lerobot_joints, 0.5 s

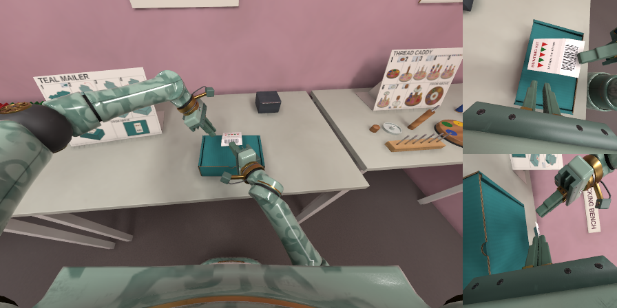R joints 2 2 -31 115 -3 -36 -70, 490 -5 952, 89 41 -17, 15 8 99, 0. L joints 86 28 -90 73 126 -74 -31, 564 73 950, 0 -49 -87, -100 0 0, 13. Torso joints 346. Base. Head 0 53. Camera 137 0 1374, 60 0 -80, 0 -100 0
{"right_j1.pos": 2.5, "right_j2.pos": 1.6, "right_j3.pos": -31.0, "right_j4.pos": 115.2, "right_j5.pos": -2.7, "right_j6.pos": -36.4, "right_j7.pos": -70.3, "right_grip.pos": 0, "left_j1.pos": 85.9, "left_j2.pos": 27.5, "left_j3.pos": -90.0, "left_j4.pos": 73.2, "left_j5.pos": 125.6, "left_j6.pos": -73.6, "left_j7.pos": -30.5, "left_grip.pos": 12, "t1.pos": 346.0, "forward.pos": 0.0, "left.pos": 0.0, "turn_left.pos": 0.0, "pan.pos": -0.1, "tilt.pos": 53.0}

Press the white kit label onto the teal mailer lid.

{"right_j1.pos": -1.6, "right_j2.pos": 1.2, "right_j3.pos": -30.2, "right_j4.pos": 107.3, "right_j5.pos": -10.4, "right_j6.pos": -23.2, "right_j7.pos": -71.2, "right_grip.pos": 0, "left_j1.pos": 84.0, "left_j2.pos": 17.7, "left_j3.pos": -91.7, "left_j4.pos": 66.0, "left_j5.pos": 121.9, "left_j6.pos": -68.8, "left_j7.pos": -29.9, "left_grip.pos": 12, "t1.pos": 346.9, "forward.pos": -0.1, "left.pos": 0.1, "turn_left.pos": 0.0, "pan.pos": -0.2, "tilt.pos": 53.1}
